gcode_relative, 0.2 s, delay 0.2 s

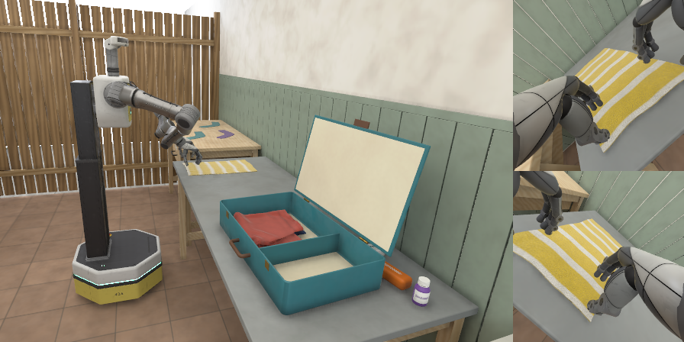R 482 -87 72, 6 1 -100, 98 19 6, 50, tips 13 18 134, 25 84 136, 7 84 136, -11 84 131. L 477 92 72, 7 -1 -100, -98 16 -7, 49, tips 13 -18 134, 25 -83 135, 7 -83 136, -11 -84 132. Base. Camera 185 -2140 685, 32 90 -30, 95 -32 5

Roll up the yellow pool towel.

T1 G91 G1 X-0.9 Y-0.1 Z-3.7 A0.0 B0.0 C0.0 S49.8
T2 G91 G1 X-0.6 Y0.1 Z-3.7 A0.0 B0.0 C0.0 S49.2
